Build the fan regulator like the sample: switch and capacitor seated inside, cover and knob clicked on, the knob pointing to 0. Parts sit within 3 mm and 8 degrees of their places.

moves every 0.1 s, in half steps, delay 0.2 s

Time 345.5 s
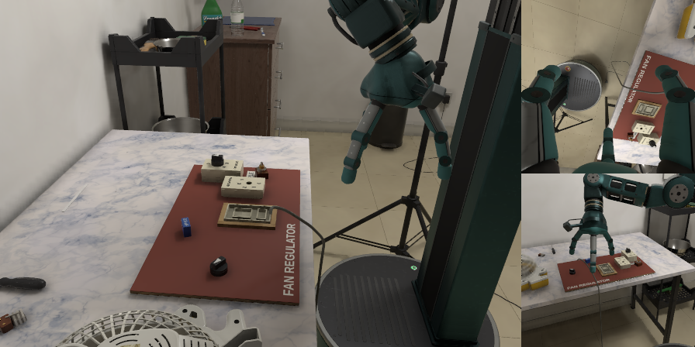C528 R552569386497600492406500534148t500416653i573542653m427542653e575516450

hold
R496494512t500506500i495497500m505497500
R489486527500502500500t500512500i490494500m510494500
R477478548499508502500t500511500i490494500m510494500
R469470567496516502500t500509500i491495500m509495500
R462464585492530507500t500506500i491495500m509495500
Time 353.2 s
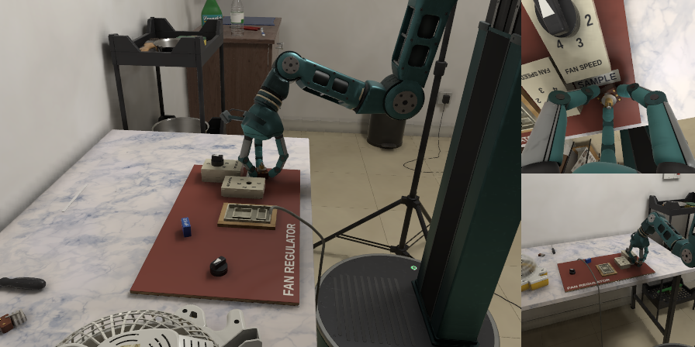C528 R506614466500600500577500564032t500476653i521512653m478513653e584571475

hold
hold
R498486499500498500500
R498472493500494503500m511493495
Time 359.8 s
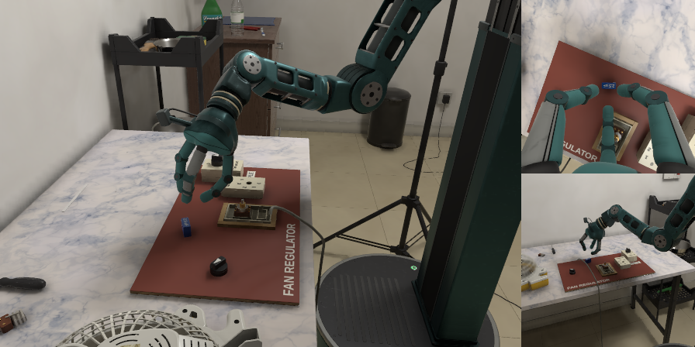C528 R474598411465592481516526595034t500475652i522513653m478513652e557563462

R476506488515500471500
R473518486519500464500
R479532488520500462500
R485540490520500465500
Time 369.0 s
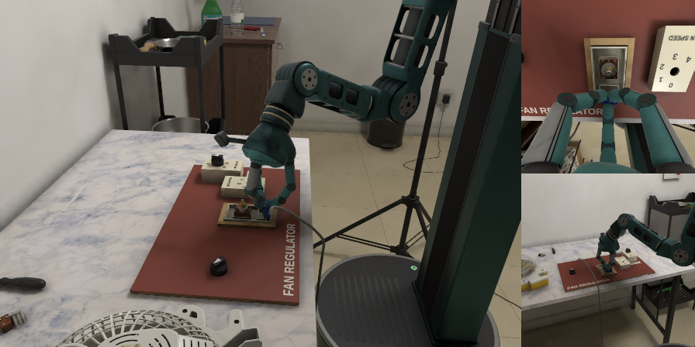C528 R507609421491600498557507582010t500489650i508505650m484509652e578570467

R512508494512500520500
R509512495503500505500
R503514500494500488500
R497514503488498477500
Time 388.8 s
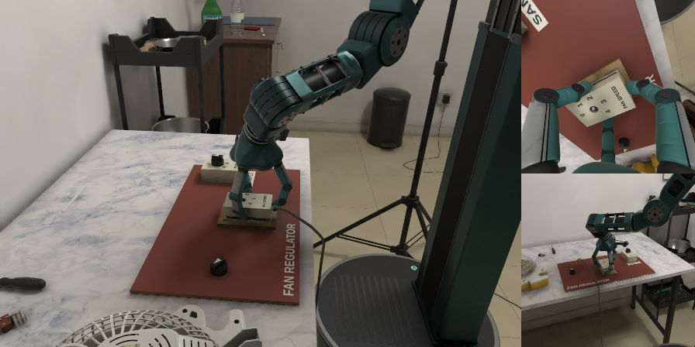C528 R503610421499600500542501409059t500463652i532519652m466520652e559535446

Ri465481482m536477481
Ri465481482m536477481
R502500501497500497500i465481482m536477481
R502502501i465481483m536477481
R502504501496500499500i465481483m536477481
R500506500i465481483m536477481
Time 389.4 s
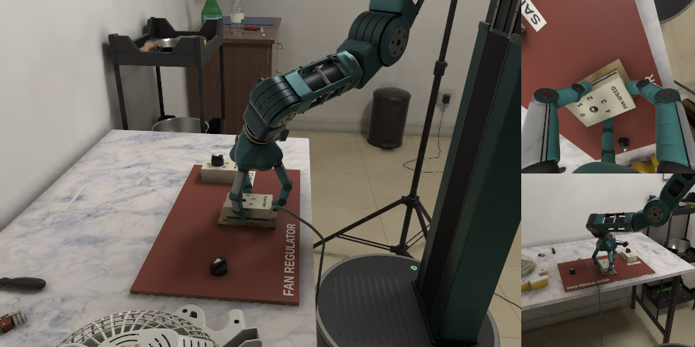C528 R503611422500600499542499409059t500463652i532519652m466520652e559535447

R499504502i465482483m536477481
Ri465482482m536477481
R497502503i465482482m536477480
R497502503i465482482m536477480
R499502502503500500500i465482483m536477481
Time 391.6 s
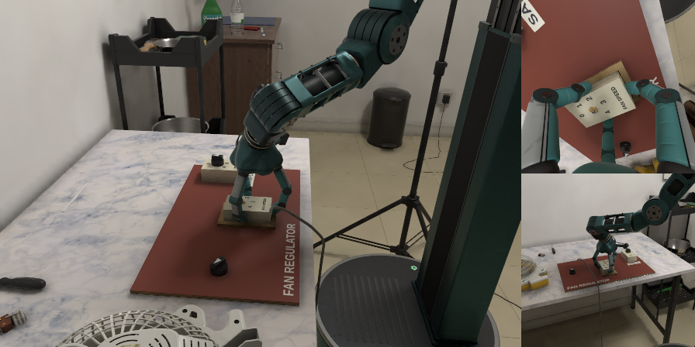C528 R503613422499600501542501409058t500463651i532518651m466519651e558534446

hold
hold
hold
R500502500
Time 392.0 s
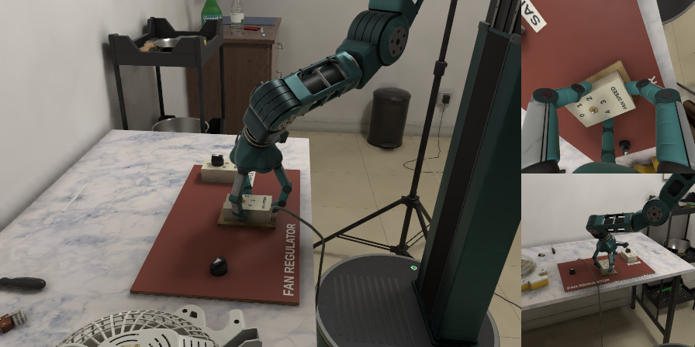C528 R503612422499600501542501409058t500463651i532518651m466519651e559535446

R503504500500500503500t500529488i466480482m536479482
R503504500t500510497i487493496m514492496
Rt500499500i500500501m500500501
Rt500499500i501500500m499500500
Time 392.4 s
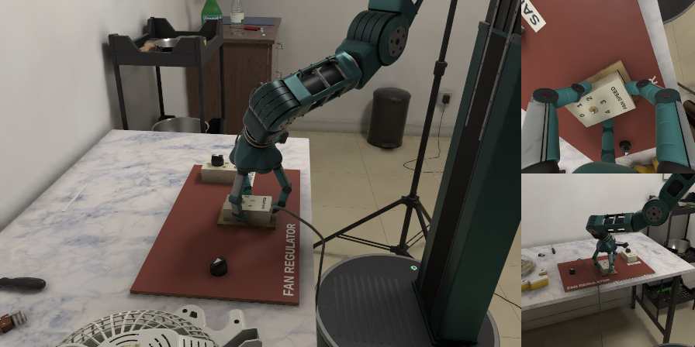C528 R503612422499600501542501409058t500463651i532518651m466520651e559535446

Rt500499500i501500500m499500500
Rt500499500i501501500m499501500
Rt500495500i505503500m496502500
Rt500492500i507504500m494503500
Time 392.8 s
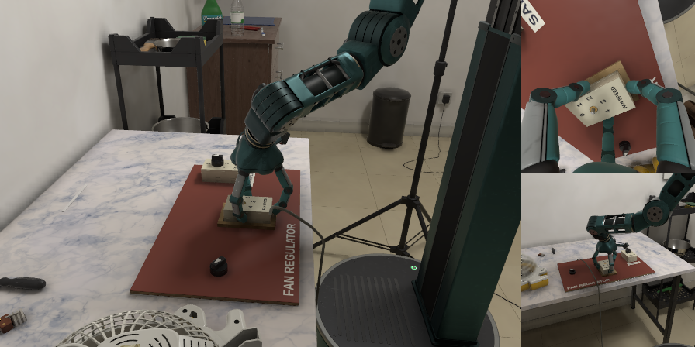C528 R503612422498600501542501409064t500460651i534520652m464521652e559535446

Rt500494501i506504501
Rm498501500
hold
hold
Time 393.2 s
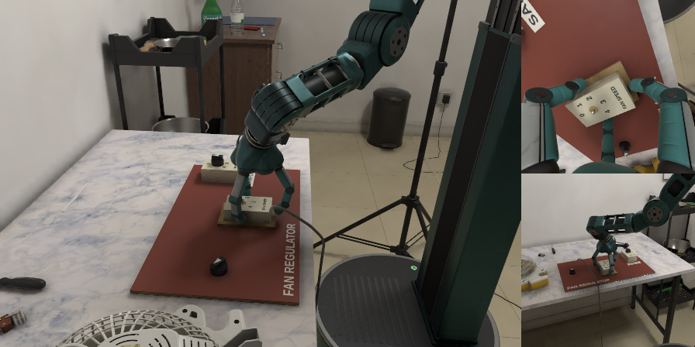C528 R503612422498600501542501409076t500454652i540523652m459524652e559535446

R498476499499498502500
R498452496496492505500
R497428485492478514500
R497416475486464524500t500502500i499499500m501499500
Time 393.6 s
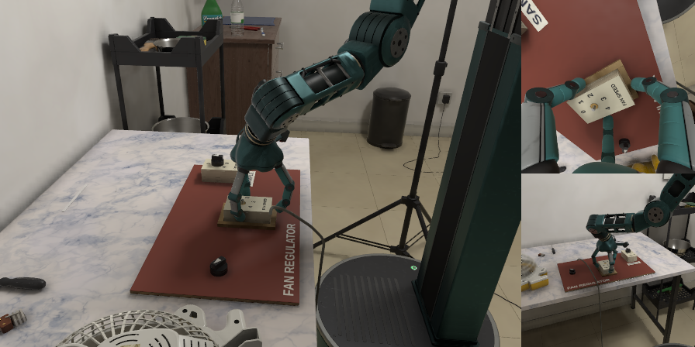C528 R503609422497600500543501410078t500453652i541524653m459524652e560535447

R494414462483448537500t500507500i494496500m506496500
R490420451484434549500t500512500i490494500m510494500
R485430439492422548500t500512500i489494500m510494500
R482438429504414539500t500512500i489494500m510494500
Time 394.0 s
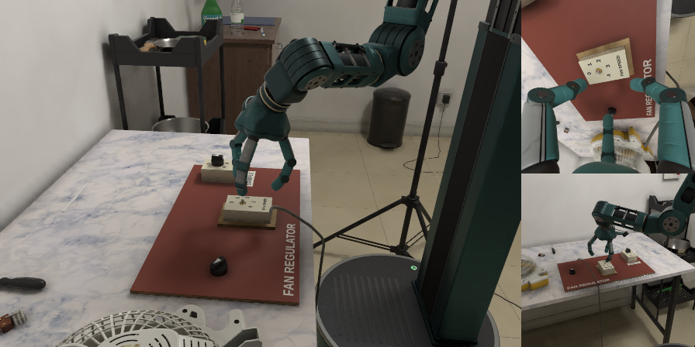C528 R501593415479597487567504426071t500457653i538522653m462522652e570541454

R477450423517412527500t500511500i489494500m510494500
R476462422526412518500t500505500i495497500m509495500
R473474425526420516500t500504500i495497500m504498500
R477484433522430515500t500502499i497498499
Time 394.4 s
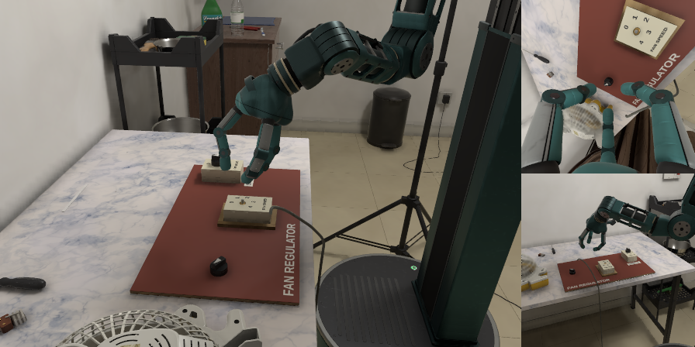C528 R497580400469592475594526478042t500472653i525515653m474515652e577544459

R483494448513450513500t500510497i488493495m509495496
R486502463505468509500t500501500i498499500m501499500
R492506478501484506500t500506498i492495497m509495497
Rt500496501i505503502m497502502
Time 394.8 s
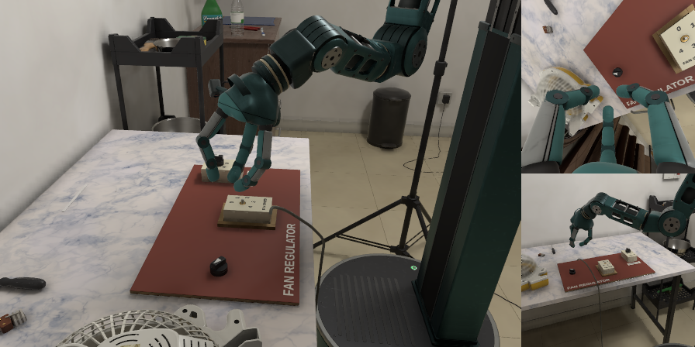C528 R493578387471592475591535523027t500478651i518510650m480511651e571541453

Rt500497501
hold
Rt500498501
R500508500e500506500
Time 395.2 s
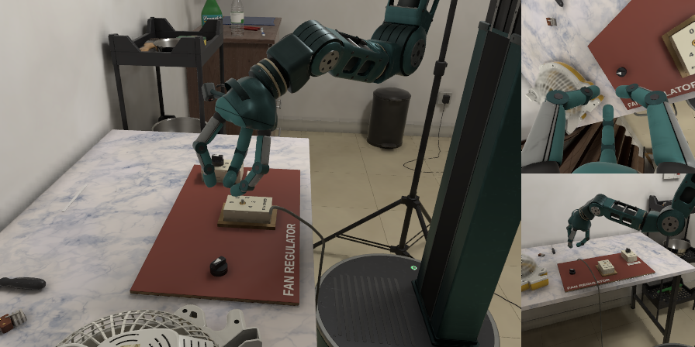C528 R492578385470592473589537528031t500476652i520512652m479512652e571541452

R500522500e500522500
R500538500e500538500
R500550500e500546500
R500556500e502546501
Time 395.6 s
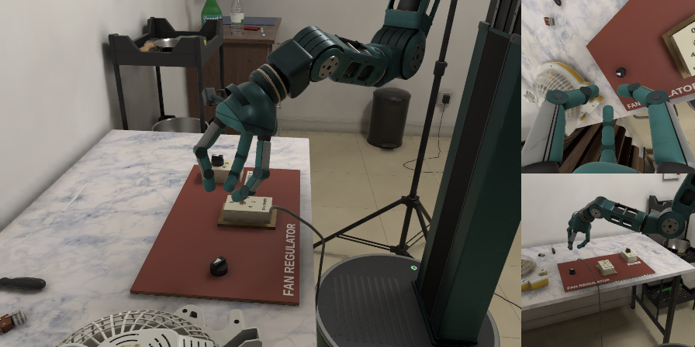C528 R492581385470592473589537527034t500475652i522513652m478512652e571543453

R500552500e500544500
R500546500e500542500
R500540500e500542500
R500534500e500542500
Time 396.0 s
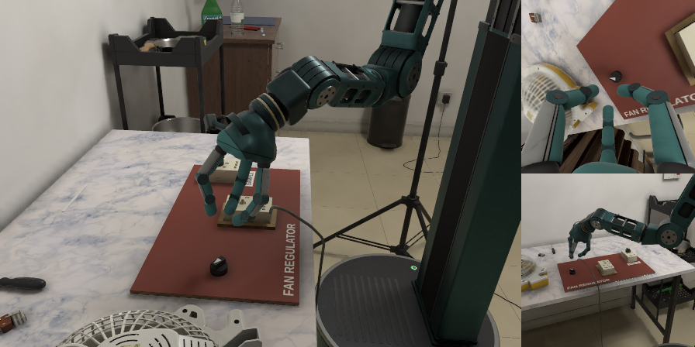C528 R492592385470592473589537527034t500475652i522513652m478512652e571552453

R500520500e498536499
hold
hold
hold
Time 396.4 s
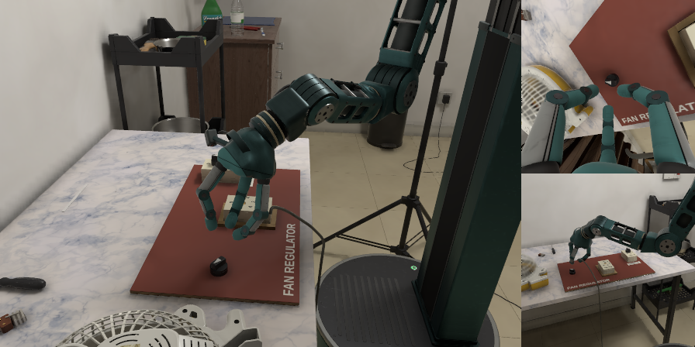C528 R492598385470592473589537527034t500475652i522513652m478512652e571560453

hold
hold
R489504491513500487500
R480510484523500475500
R475522480529498467500
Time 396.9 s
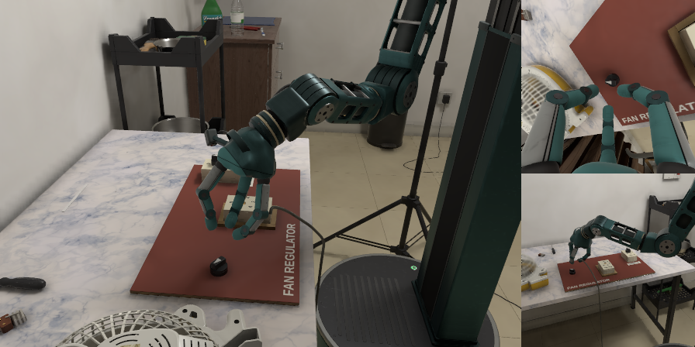C528 R492598385470592473589537527034t500475652i522513652m478512652e571561452

R480540484532498464500
R486546489528500468500
R492550494518500481500
R498548499509500492500
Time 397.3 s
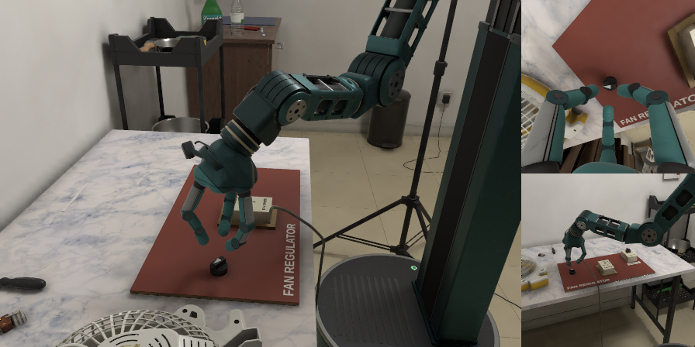C528 R488603382491599491594512533034t500475652i522513652m478512652e557551440

R502536501
R502520501
R502510501
Rt500505500i497498500m504498500
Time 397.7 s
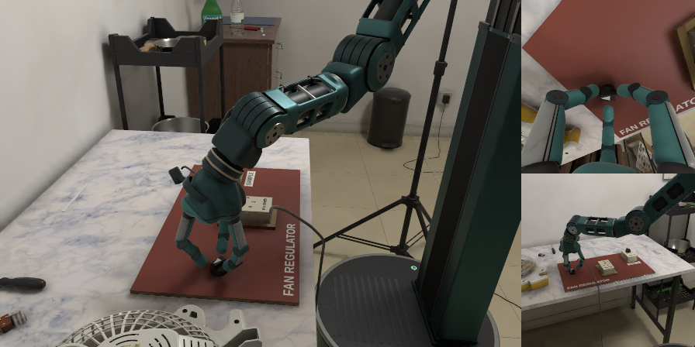C528 R488612382500600500594500533034t500475652i522513652m478512652e550543433

hold
Rt500505500i496498500m504498500
Rt500505500i496498500m504498500
Rt500501500i496498500m504498500
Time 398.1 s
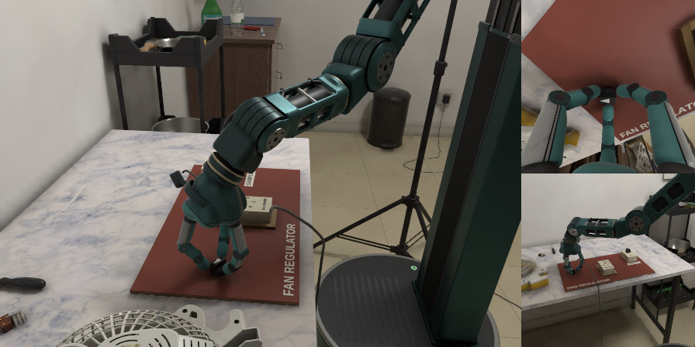C528 R488613382500600500594500533028t500478652i520512652m481511652e551543433

Rt500499500i496498500m500500499
Rt500503499i498499499m503498499
Rt500507497i495497497m507496496
Rt500508497i493496496m509495496
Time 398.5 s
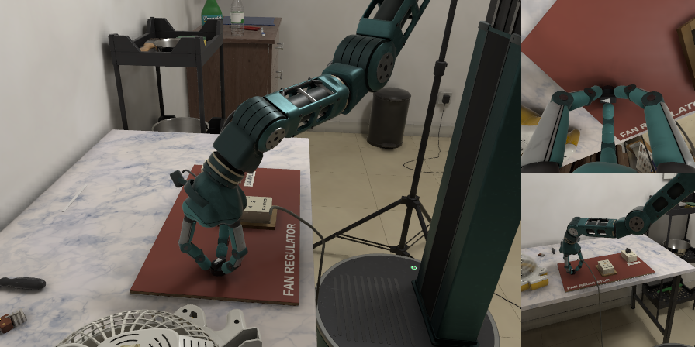C528 R488613382500600500594500533024t500480653i517510653m482510653e551543433

Rt500507497i493496496m509495496
Rt500505498i494497497
Rt500506498i493496497m509495496
Ri493496497m511494495
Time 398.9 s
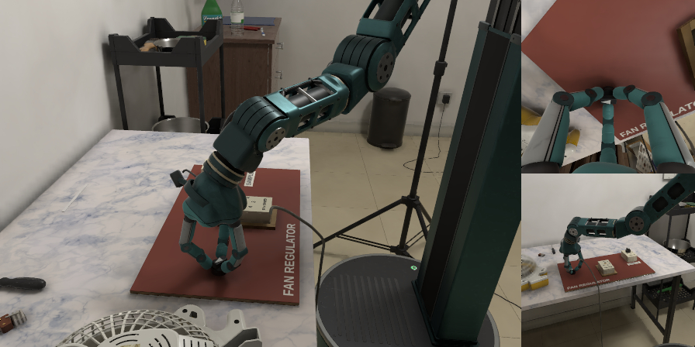C528 R488613382500600500594500533020t500483652i515509651m483510652e551543433

R499494502t500507497i492496496m512494494
R500482503i492496496
R502466510495506503500t500505498i495498498m511494495
R506452525487516513500t500504499i496499499m509495496
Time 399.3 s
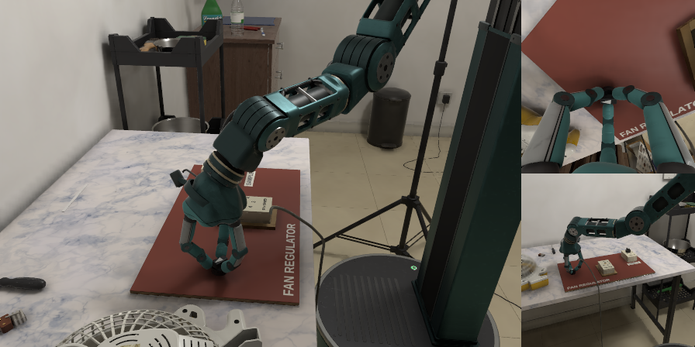C528 R488613382500600500594500533018t500483652i514508651m483510652e551544434

R512448543478526521500i496499499m510495496
R517454562468538531500t500505498i495497498
R520462577461546536500t500506497i493496496
R522470594467556522500i492495496m508495496
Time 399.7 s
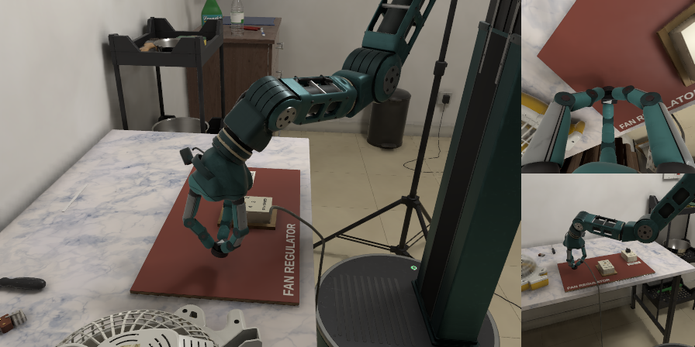C528 R489604386491599492597510523016t500484652i514508651m485509652e558552441

R522476607479566501500t500506497
R517488606494566472500
R515500594507558449500
R509510572510546446500
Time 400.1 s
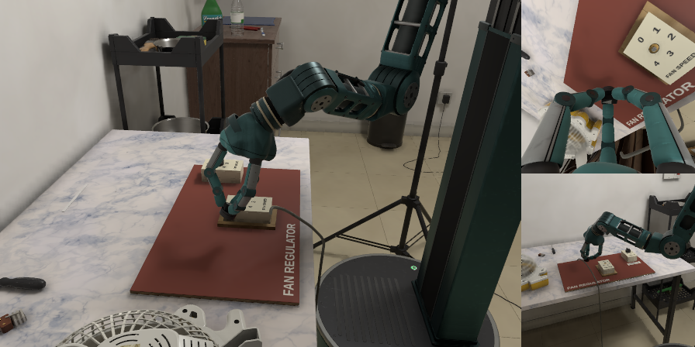C528 R493597405471593478595525481016t500485651i514508651m485509652e573563457

R506518556509536456500
R504520537507524472500
R503520518
R502516504
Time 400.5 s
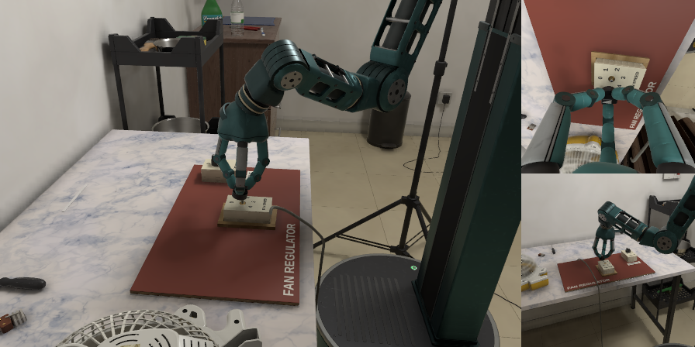C528 R496599421497599489586497450016t500485651i514508651m485509652e565560455

R500510500500500500500
hold
hold
hold
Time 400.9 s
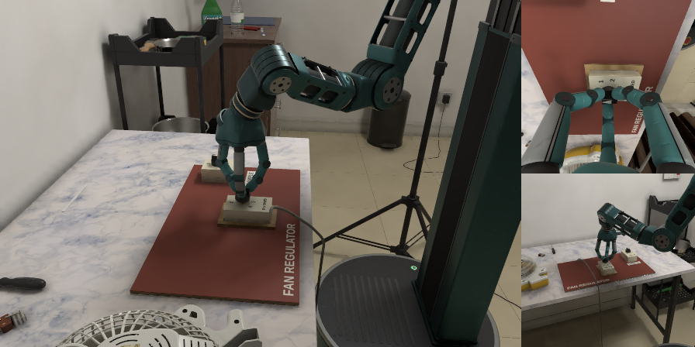C528 R496602423502599490584493446016t500485651i514508651m485509652e563559455

R497500503495500491500
R495500503490498484500
R495504503490498487500
R499508502i492495495m509496496
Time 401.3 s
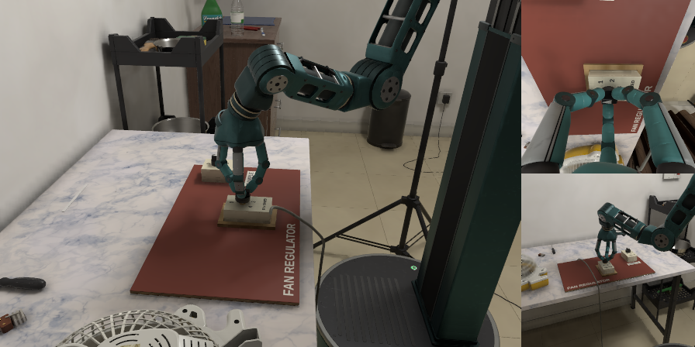C528 R496603424506599488583488446016t500485651i514508651m485509652e563559455

R502510501
R501506498
R501504498
hold
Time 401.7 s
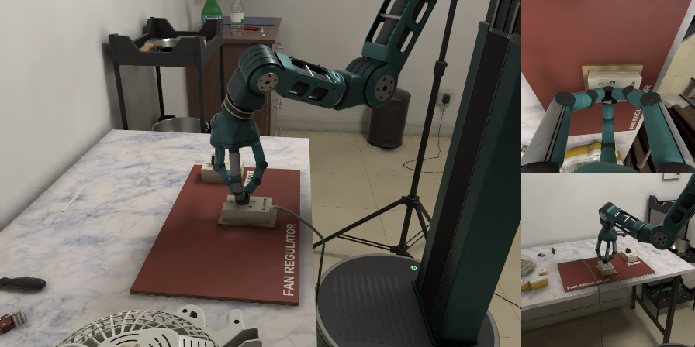C528 R496604424510598485583483447016t500485651i514508651m485509652e560558456

hold
hold
R501510498518500509500t500509495i488492492m513494493
R504520495533500519500i487491492m514493493
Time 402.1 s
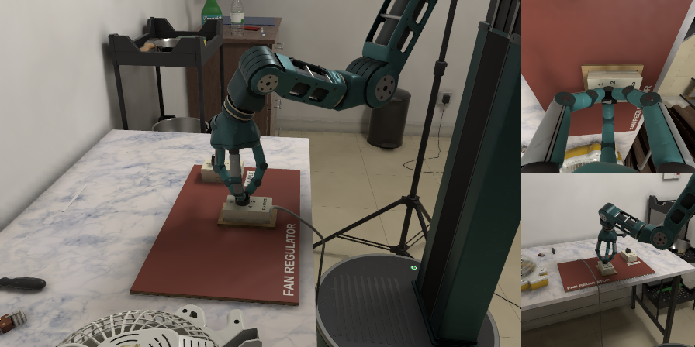C528 R496604424510598485583483447016t500485651i514508651m485509652e561558456

R505528497527500517500i487491491m514493493
R503536500i487491492m513494495
Rt500510495i488493493m513492494
R500532503
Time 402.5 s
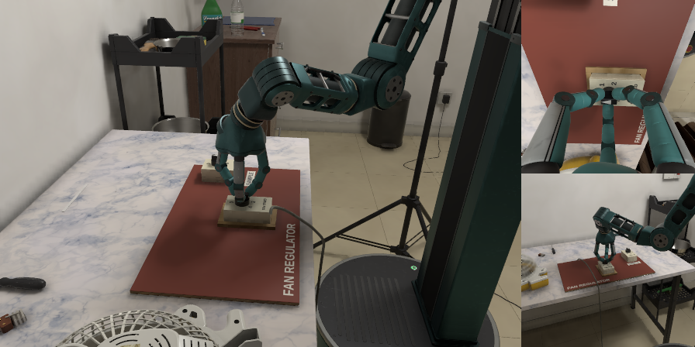C528 R496605423499600499584501446015t500485651i514508650m486508649e563558453

R500518503
R500504503
R500494503
R500488503
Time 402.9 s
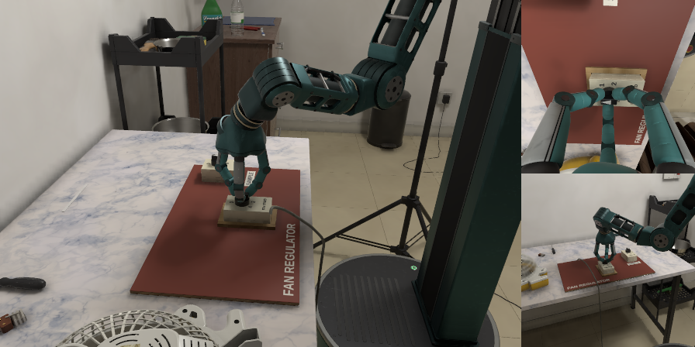C528 R496605423500600499584500445015t500485651i514508650m486508649e563558453

R502488501
hold
hold
Rt500506497i494497497m512493494
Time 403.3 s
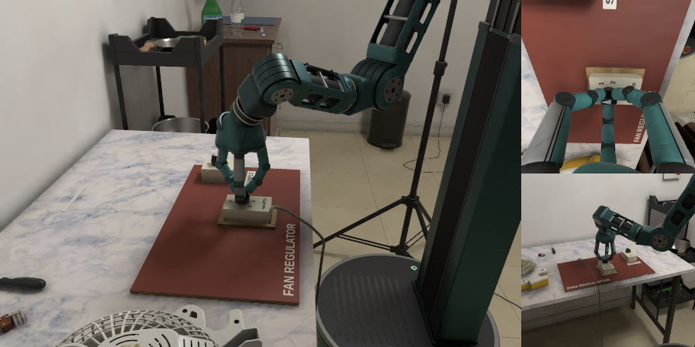C528 R496603424500600500584500446013t500486651i512507650m485508651e563558453

Rt500504498i496498498m510494496
hold
R502504501
R502510501m510494496
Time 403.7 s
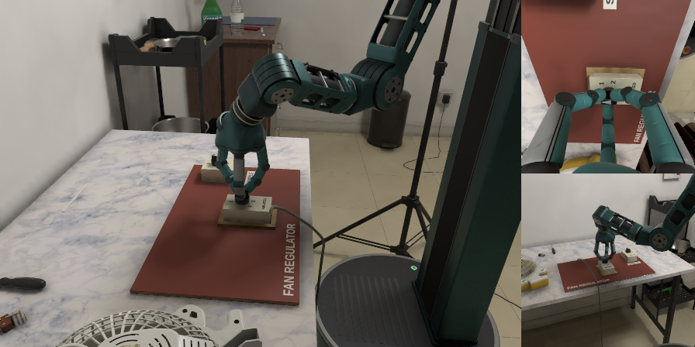C528 R496603423500600500584500446012t500487650i511506649m485509651e563558453

Rt500500499i499499499m506497497
Rt500493501i506503502m499501500
Rt500489502i510506503m494504501
Rt500489502i511506503m493504501
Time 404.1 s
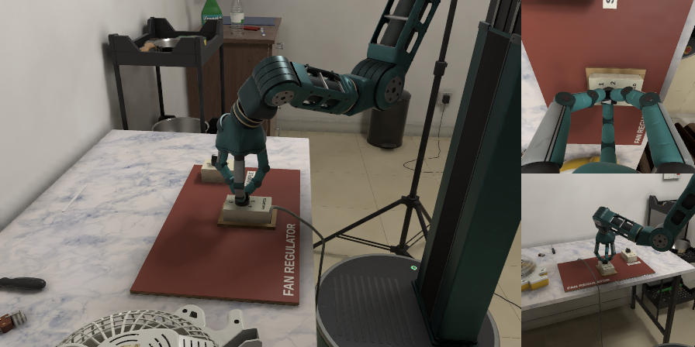C528 R496604424500600500584500445014t500486650i512507650m485509651e563558453

Rm492504502
R500502500t500498501i503502501m493504502
Rm494504502
R500500500
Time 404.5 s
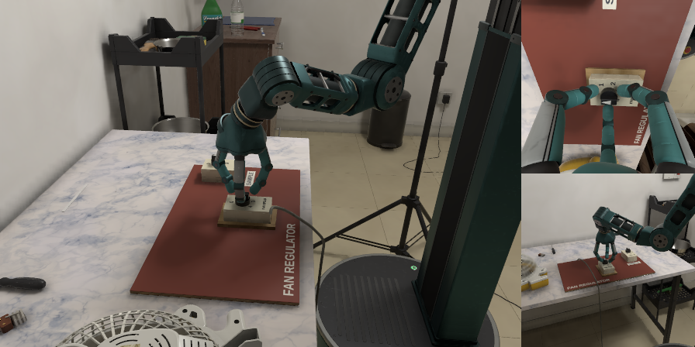C528 R496604424500600500584500445033t500474652i522513653m480511651e563559453

R500494500m494503502
R500484500t500500499m498501501
R504466501498500506500m502499500
R509452505494500511500
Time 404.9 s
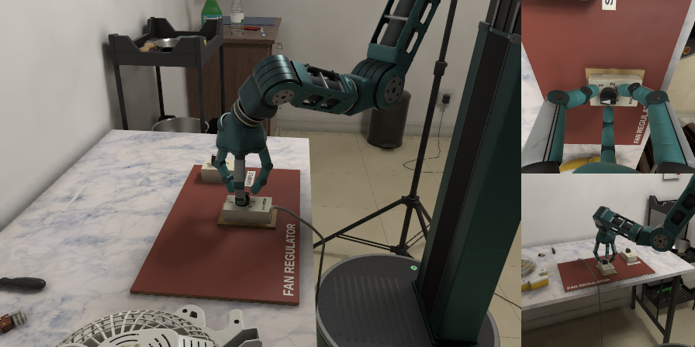C528 R496604424500600500584500446037t500475653i522513653m475514653e563559453

R521436512488500521500
R529424515483500530500
R535424518482500535500
R533434516485500532500
